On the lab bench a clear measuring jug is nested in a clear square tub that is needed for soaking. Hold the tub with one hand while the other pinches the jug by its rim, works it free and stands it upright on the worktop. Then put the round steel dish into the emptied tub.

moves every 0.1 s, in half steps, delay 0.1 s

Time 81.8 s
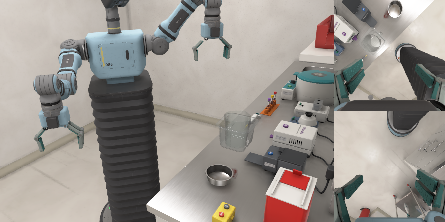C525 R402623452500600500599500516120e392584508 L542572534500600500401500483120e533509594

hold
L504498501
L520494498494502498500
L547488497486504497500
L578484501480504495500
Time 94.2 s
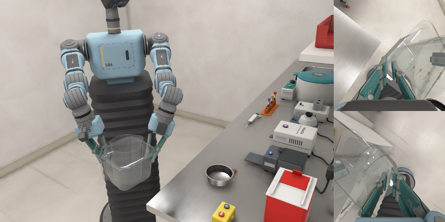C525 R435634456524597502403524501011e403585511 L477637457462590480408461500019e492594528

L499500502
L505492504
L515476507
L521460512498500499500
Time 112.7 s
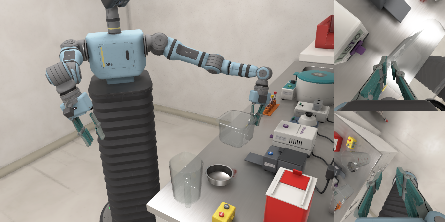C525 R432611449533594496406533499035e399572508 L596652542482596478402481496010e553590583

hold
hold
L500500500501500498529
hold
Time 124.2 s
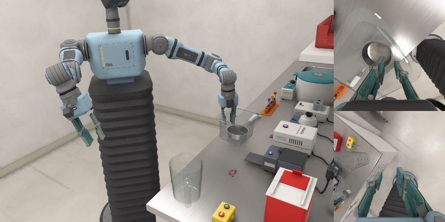C525 R432611449533594496406533499035e399572508 L566651548508599511401509494024e553593601

L504430495499500502500
L509426486495500503500
L514422477491498501500
L514434477492500499500
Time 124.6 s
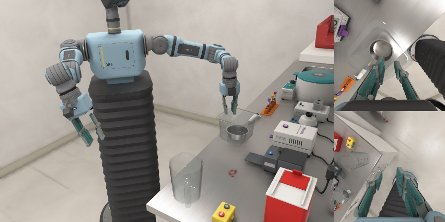C525 R432611449533594496406533499035e399572508 L567635546507599510401508494024e557581601

L510454482494500500500
L506478489
L501492496498500499500
L500500500
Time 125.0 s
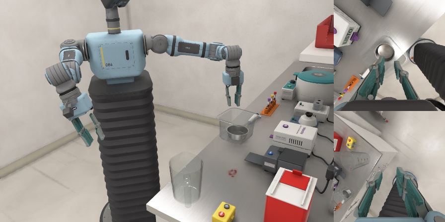C525 R432611449533594496406533499035e399572508 L569625542507600505401507493024e558579598

hold
hold
hold
hold
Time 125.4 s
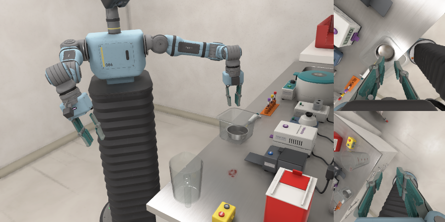C525 R432611449533594496406533499035e399572508 L569625543508600505401508493024e558579598

hold
hold
hold
hold
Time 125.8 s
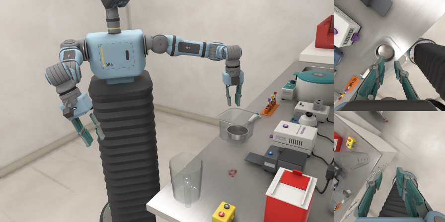C525 R432611449533594496406533499035e399572508 L569625542508600505401508493024e558579598

hold
hold
hold
hold
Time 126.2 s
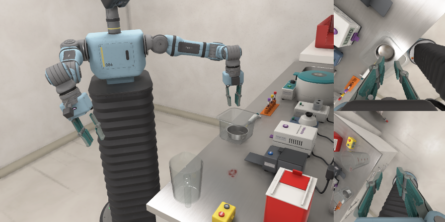C525 R432611449533594496406533499035e399572508 L569625543508600505401508493024e558579598

done
